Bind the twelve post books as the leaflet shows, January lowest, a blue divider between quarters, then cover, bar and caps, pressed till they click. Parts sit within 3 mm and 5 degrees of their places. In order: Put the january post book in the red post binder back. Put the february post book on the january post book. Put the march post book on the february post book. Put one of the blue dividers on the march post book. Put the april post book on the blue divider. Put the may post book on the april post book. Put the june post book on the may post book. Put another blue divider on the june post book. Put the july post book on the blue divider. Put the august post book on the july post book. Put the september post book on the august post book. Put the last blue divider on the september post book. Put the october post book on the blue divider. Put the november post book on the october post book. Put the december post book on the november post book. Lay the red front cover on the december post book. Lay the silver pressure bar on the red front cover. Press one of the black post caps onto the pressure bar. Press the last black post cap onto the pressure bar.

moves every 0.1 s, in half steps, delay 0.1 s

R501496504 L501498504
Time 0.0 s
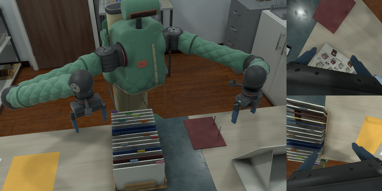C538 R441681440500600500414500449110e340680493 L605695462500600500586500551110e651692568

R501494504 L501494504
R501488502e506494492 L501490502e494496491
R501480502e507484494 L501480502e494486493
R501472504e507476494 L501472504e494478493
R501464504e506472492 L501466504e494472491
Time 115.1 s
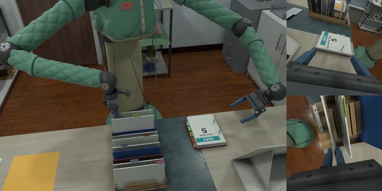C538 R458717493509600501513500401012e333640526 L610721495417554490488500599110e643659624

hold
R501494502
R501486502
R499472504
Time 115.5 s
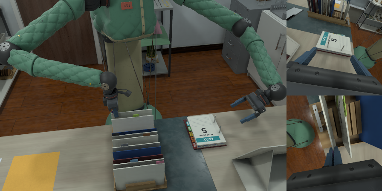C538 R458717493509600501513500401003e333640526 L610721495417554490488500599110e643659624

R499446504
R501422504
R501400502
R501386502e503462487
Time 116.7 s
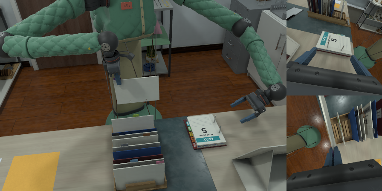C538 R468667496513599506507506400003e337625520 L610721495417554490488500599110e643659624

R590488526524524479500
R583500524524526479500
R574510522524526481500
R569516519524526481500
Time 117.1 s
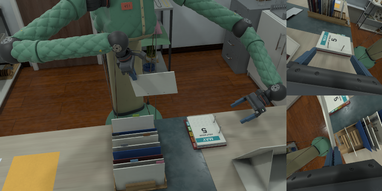C538 R487665500528594519491522403003e347629514 L611721495416554490488500599110e644659624

R565520518524526479500
R560524515524526479500
R556526516524524479500
R554526515524524479500
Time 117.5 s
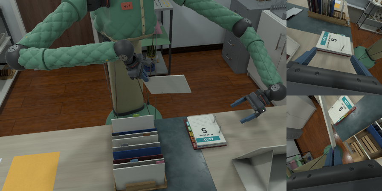C538 R500670504544585528478541411003e352637513 L611721495416554490488500599110e644659624

R549528512524526479500e514542507
R549530512524526479500e513546509
R546530511524526479500
R546532511524526479500
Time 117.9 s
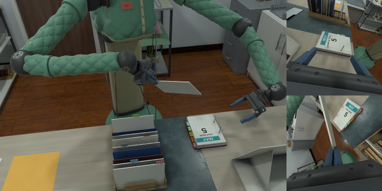C538 R511676506560573532470558424003e354646514 L611721495416554490488500599110e644659624

R544534509524526479500
R541534508522524482500
R541536508522524482500
R542536510524526479500
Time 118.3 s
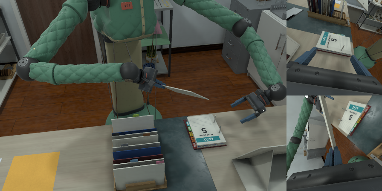C538 R520683508575559532467574441003e356656517 L611721495416554490488500599110e644659624

R542538510524526479500
R541540506524526479500
R543544505524526481500e525564524
R541548506524526481500e527564526
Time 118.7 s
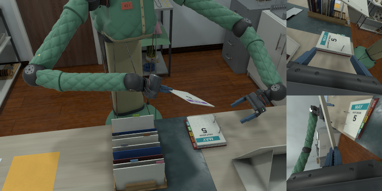C538 R530692509587542525469587461003e358668522 L611721495416554490488500599110e644659624

R543550507524526481500e530568529
R546556509524526479500e538578535
R552564507522526480500
R554572509522524482500
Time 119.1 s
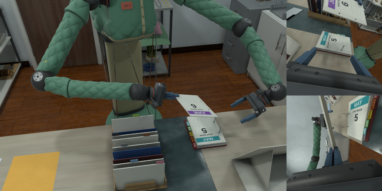C538 R539703510595527515476595482003e362681528 L611721495416554490488500599110e643659624

R554574509519520485500
R550570508513516488500
R541558508506510492500
R531542506503506497500
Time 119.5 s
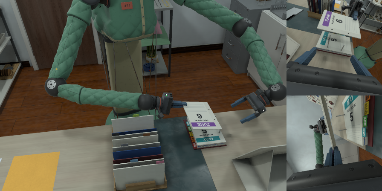C538 R550718511599516505484599497003e372698538 L611721495416554490488500599110e643659624

R520526505
R511512501
R502502501499500498500
hold
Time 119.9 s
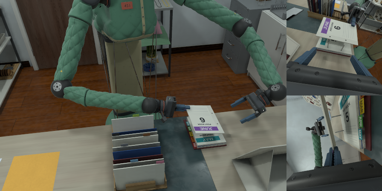C538 R554723511599516504484599498003e378704542 L611721495416554490488500599110e643659624

hold
hold
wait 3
R496496501
hold
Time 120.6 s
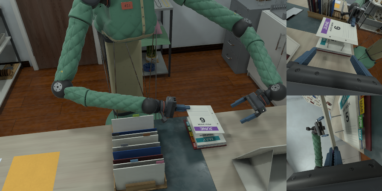C538 R554724511599515504485599498003e378705543 L611721495416554490488500599110e643659624

hold
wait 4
R507496502
R517496502
R523500502e532502489
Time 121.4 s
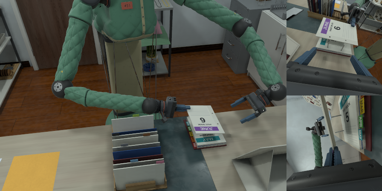C538 R555724511599515504485599498003e379705543 L611721495416554490488500599110e643659624

R523506502498502501500e533504491
R515508502
R507512502
R499514502
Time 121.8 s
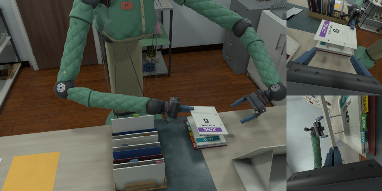C538 R560726511599515503485599498003e383705541 L611721495416554490488500599110e643659624

R499514502
R498522501
R498534501
R499542502
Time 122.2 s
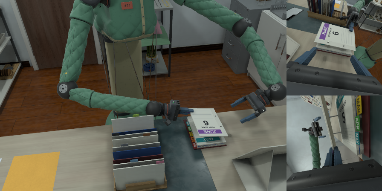C538 R559731511599515503485599498003e384709545 L611721496416554490488500599110e643659624

R499536502
R498524501
R499512502
R498502501
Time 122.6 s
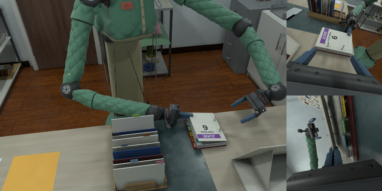C538 R560738511599515503485599498003e386714552 L611721495416554490488500599110e643659624

hold
hold
hold
R498498501500500500515
hold
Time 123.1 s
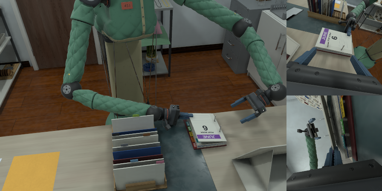C538 R560738511599515503485599498003e387715552 L611721495416554490488500599110e643659624

hold
hold
hold
hold
R492496502
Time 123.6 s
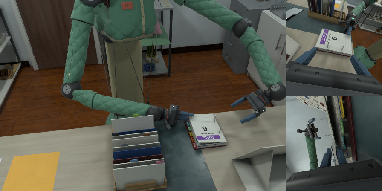C538 R560738511599516503484599498019e387715552 L611721495416554490488500599110e643659624

R480496501
R465496501e482500509
R451496501e471500514
R442492501e462498514
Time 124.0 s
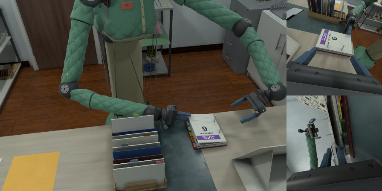C538 R555738511599516503484599498018e383714553 L611721495416554490488500599110e643659624

R438486500498498501500e457492509
R432468501496494501500e448476493
R421448500491490506500e433450472
R417432499486486510500e428428453
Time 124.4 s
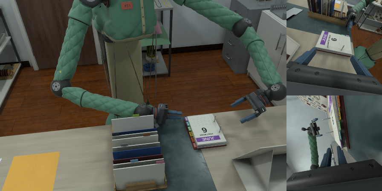C538 R542734511598517505483599496018e372711554 L611721495416554490488500599110e643659624

R419426499479480516500e431416444
R422428496476474519500e441410439
R433438497476472519500
R438442493474472519500
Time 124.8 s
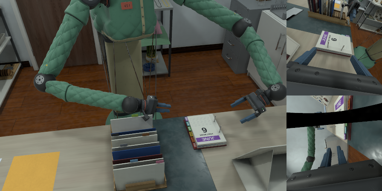C538 R526721511595528515475595479018e356695544 L611721495416554490488500599110e643659624

R445448496475474521500
R449452495476474521500
R450454492476474519500
R451456488476472519500
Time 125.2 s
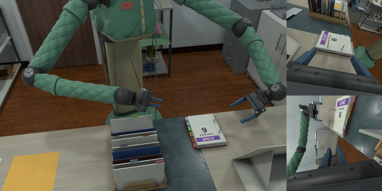C538 R515711509586545525468585458018e348679536 L611721495416554490488500599110e643659624

R451458488476472519500
R453460486475474521500
R453460486475474521500
R452462484476474521500
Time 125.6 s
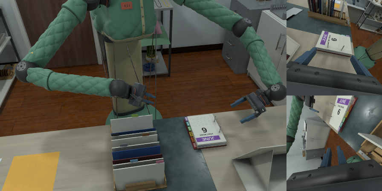C538 R505703506573561531467571438018e345668531 L610721495416554490488500599110e643659624

R454464483476474519500
R453464479476474519500e507456471
R455464477476474519500e509456471
R452464473476474521500
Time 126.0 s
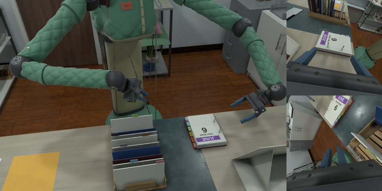C538 R496696502558575531471555422018e344658526 L611721495416554490488500599110e643659624

R453466471475474521500
R452466467474474519500
R452468465476474519500
R450470457476474521500
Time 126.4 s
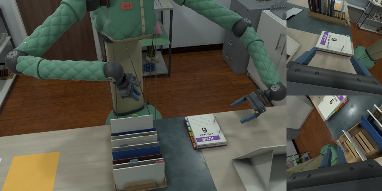C538 R486689495542587526481536409018e343649522 L611721495416554490488500599110e644659624

R448474452476474521500
R446476444474474519500
R446482438474476519500
R446490427476476519500e512474484
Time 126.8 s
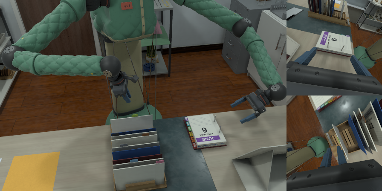C538 R475685485525595516494518402018e343642520 L611721495416554490488500599110e643659624

R445502415476476519500
R448516414479478516500
R457532424485484512500
R467538438490490509500
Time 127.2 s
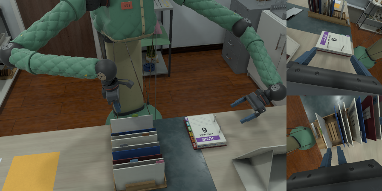C538 R465687468512599505509503401018e343637518 L610721495417554490488500599110e643659624

R477536461493496506500
R486528479
R492516494498500501500
R498506499
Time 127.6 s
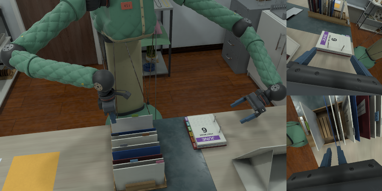C538 R460694459509600501512500401018e343639518 L610721495417554490488500599110e644659624

hold
R501500502
hold
hold
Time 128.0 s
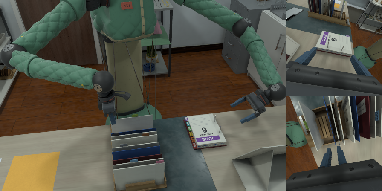C538 R460695459509600501512500401018e343639519 L610721495417554490488500599110e644659624

hold
hold
R501496504
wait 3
R501508502500498500491
R501522502
R501544502500498500500
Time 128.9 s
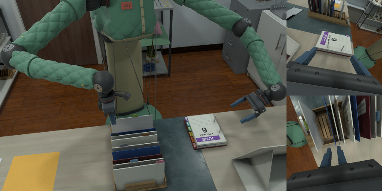C538 R460695459509600501513500401013e343639519 L610721495417554490488500599110e643659624

R502558501500498500500
R502560501e521526494
R504556501e519524495
R502548501e519522495
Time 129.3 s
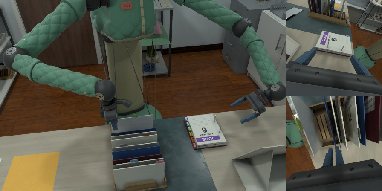C538 R461707459508600502514500401009e345644519 L610721495417554490488500599110e643659624

R503544505
R501530504
R501516504
R501506504
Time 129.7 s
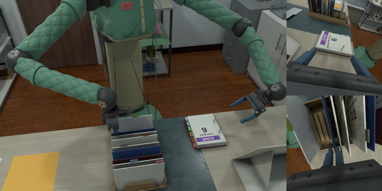C538 R462716460508600502514500401009e346647519 L610721495417554490488500599110e644659624

hold
hold
hold
R500496500500500500491
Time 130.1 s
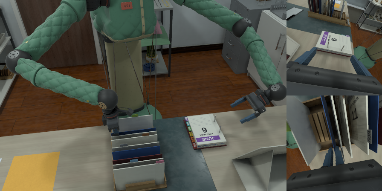C538 R462717460508600501514500401009e346647519 L610721495417554490488500599110e644659624

hold
hold
hold
R499490504
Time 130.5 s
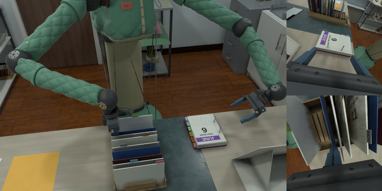C538 R462717459508600501514500401001e346647519 L610721495417554490488500599110e644659624

R499480502
R501458502
R501432502
R501408502
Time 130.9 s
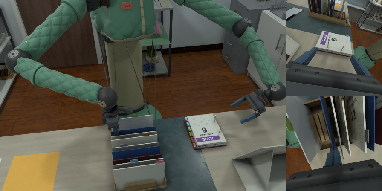C538 R462713460508600501514500401001e346646519 L610721495417554490488500599110e644659624

R499392502
R499386502e506462484
R499384502
R503390505
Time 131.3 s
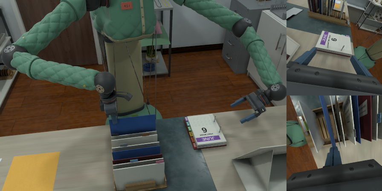C538 R462693460509600501514500401001e344639518 L610721495416554490488500599110e644659624

R511402510501502498500
R528410521505506495500
R549424539511510493500
R570440552516514490500e548500471
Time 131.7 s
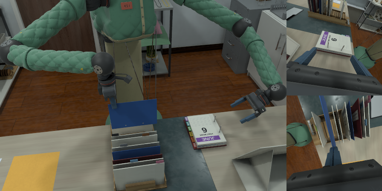C538 R464673461510599502512501401001e345633516 L610721495417554490488500599110e644659624

R582460561521520484500e551508472
R582480561522524482500e546524480
R577494558524526481500e543534484
R572504553526526481500
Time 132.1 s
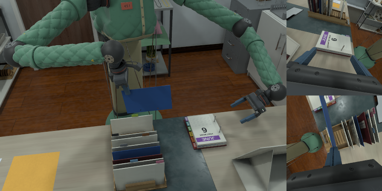C538 R480664473520597513500513401001e352633511 L611721495416554490488500599110e644659624

R565514549526526481500
R561518544524526479500
R556522541524526479500
R553522538524524479500
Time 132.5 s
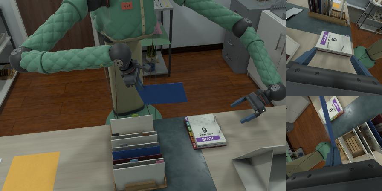C538 R494667483536590524485531406001e357641511 L611721495416554490488500599110e644659624

R553524538526524481500
R550526534524526481500
R548530533524526479500
R545530530524526479500e508548516
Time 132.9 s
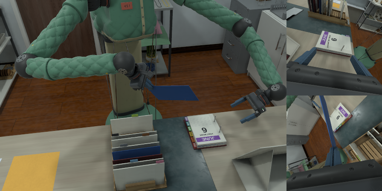C538 R506672490552579531474550417001e359650513 L611721495416554490488500599110e644659624

R544528528524526479500
R544530526524526481500
R542534526524526481500
R542534526525526479500
